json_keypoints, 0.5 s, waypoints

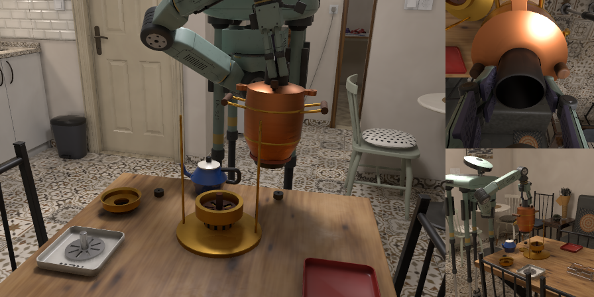R 547 122 368, -1 22 -98, -100 -2 0, 57. Base. Camera 1523 215 522, -91 -22 -35, -23 97 1
{"arm": {"points": [547.5, 95.2, 485.0, 585.6, 122.5, 367.9, 508.2, 121.1, 368.0]}, "base": [0.0, 0.0, 0.000]}

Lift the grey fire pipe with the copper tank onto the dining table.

{"arm": {"points": [538.5, 237.3, 421.3, 570.4, 264.2, 304.0, 504.0, 263.2, 304.4]}, "base": [-0.1, -0.1, 0.000]}
